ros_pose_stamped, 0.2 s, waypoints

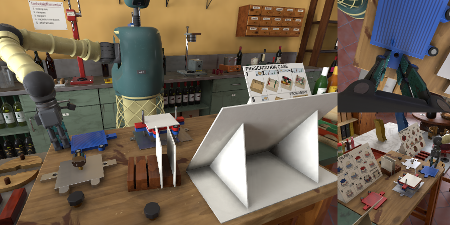R 764 -371 22, -3 10 -99, 98 19 -1, 28. Base. Camera 1468 -117 388, -91 22 -36, 23 97 0
pose: {position: {x: 0.7636, y: -0.3709, z: 0.0224}, orientation: {x: -0.634, y: -0.772, z: -0.028, w: 0.043}}
gripper: {position: 0.0276}
base: {forward: 0.0000, left: 0.0000, turn_left: 0.000}

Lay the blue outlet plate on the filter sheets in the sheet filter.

pose: {position: {x: 0.7641, y: -0.3685, z: 0.0388}, orientation: {x: -0.634, y: -0.772, z: -0.028, w: 0.042}}
gripper: {position: 0.0012}
base: {forward: -0.0001, left: 0.0000, turn_left: 0.000}
